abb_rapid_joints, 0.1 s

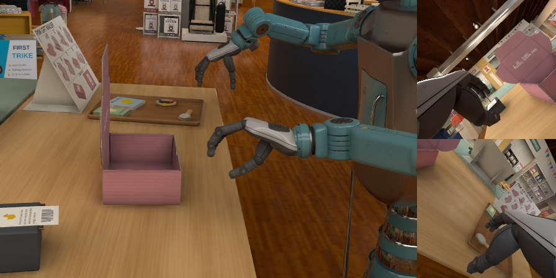R joints 34 74 -18 120 50 -77 42, 494 -416 929, 1 -10 -99, 99 -15 2, 86, tips 15 -3 125, 21 97 126, 4 98 125. L joints 18 74 -37 138 -28 -53 93, 503 285 935, 71 -3 -70, -70 4 -71, 46, tips 15 -16 125, 21 -77 125, 4 -77 126. Torso joints 245. Base. Camera 578 1314 1310, -4 -95 -31, -100 2 6
T_ROB_R: MoveAbsJ [33.6,73.8,-18.4,120.2,49.9,-77.3,41.6], vmax, fine, tool0;
T_ROB_R: g_MoveTo 85.7;
T_ROB_R: Set_thumb [15.1,-3.4,124.9];
T_ROB_R: Set_index [21.2,97.1,125.8];
T_ROB_R: Set_middle [4.2,97.5,125.3];
T_ROB_L: MoveAbsJ [17.7,74.1,-37.5,138.0,-28.2,-53.0,92.6], vmax, fine, tool0;
T_ROB_L: g_MoveTo 46.1;
T_ROB_L: Set_thumb [15.2,-16.3,124.6];
T_ROB_L: Set_index [21.0,-77.4,125.4];
T_ROB_L: Set_middle [4.0,-77.4,125.6];
Set_torso [245.4];
Set_base [0.0,0.0,0.0];

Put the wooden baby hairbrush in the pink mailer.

T_ROB_R: MoveAbsJ [22.7,87.1,-14.2,119.3,54.4,-67.8,45.1], vmax, fine, tool0;
T_ROB_R: g_MoveTo 85.2;
T_ROB_R: Set_middle [4.6,97.2,125.8];
T_ROB_L: MoveAbsJ [17.8,73.9,-37.5,137.9,-28.0,-53.1,92.4], vmax, fine, tool0;
T_ROB_L: g_MoveTo 46.6;
T_ROB_L: Set_index [21.0,-77.2,125.4];
T_ROB_L: Set_middle [3.6,-77.9,125.5];
Set_base [-0.1,-0.1,0.0];
